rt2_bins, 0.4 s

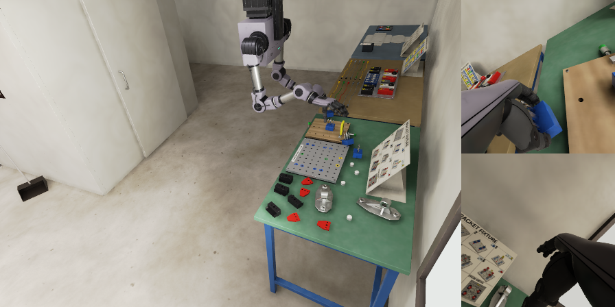R 535 -313 405, 51 -19 -84, 85 -7 53, 96, tips 15 -12 123, 26 105 124, 5 106 125, -16 106 122, -40 102 103. L 364 360 45, 0 0 -100, -86 -52 0, 50, tips 14 -16 124, 24 -81 125, 5 -80 125, -12 -41 57, -27 -38 53. Base. Camera 759 -1589 1152, -47 65 -60, 86 50 -13

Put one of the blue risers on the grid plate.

0 128 128 128 128 128 128 0 128 128 128 128 128 128 128 128 128 128 128 128 128 128 128 129 128 199 128 127 164 162 128 131 130 129 126 128 128 126 128 128 126 127 128 128 127 128 128 128
